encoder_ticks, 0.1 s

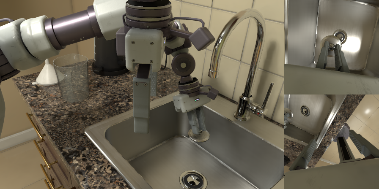R joints 137 -9 -102 76 -84 49 173, 439 86 1164, 0 0 -100, 0 -100 0, 104. L joints 110 8 129 87 67 5 128, 575 377 891, 31 -28 -91, -77 -64 -7, 19. Torso joints 686. Camera 483 -274 1397, -12 86 -50, 99 15 0
3606,1947,892,2915,1094,2609,4015,104,3305,2137,3514,3035,2812,2100,3500,19,686

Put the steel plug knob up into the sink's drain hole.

3606,1947,893,2915,1094,2609,4016,104,3246,2117,3549,3024,2807,2059,3451,0,686
